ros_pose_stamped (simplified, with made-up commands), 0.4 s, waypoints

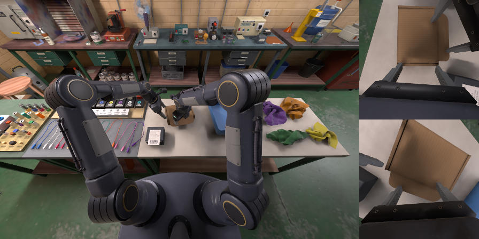R 504 -13 68, 20 0 -98, 68 -72 14, 92. L 550 102 83, 6 -41 -91, -99 -15 0, 88. Base. Head 0 54. Camera 45 1 689, 59 0 -81, 0 -100 0
right_pose: {position: {x: 0.5040, y: -0.0131, z: 0.0679}, orientation: {x: 0.922, y: 0.373, z: 0.094, w: 0.039}}
right_gripper: {position: 0.0918}
left_pose: {position: {x: 0.5501, y: 0.1022, z: 0.0829}, orientation: {x: 0.743, y: -0.636, z: 0.160, w: 0.138}}
left_gripper: {position: 0.0875}
base: {forward: 0.0000, left: 0.0000, turn_left: 0.000}
head: {pan: 0.001, tilt: 0.943}

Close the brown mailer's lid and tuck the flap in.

right_pose: {position: {x: 0.5044, y: -0.0133, z: 0.0614}, orientation: {x: 0.922, y: 0.375, z: 0.093, w: 0.030}}
right_gripper: {position: 0.0919}
left_pose: {position: {x: 0.5506, y: 0.0990, z: 0.0838}, orientation: {x: 0.772, y: -0.611, z: 0.138, w: 0.107}}
base: {forward: 0.0001, left: 0.0000, turn_left: 0.000}
head: {pan: -0.001, tilt: 0.943}
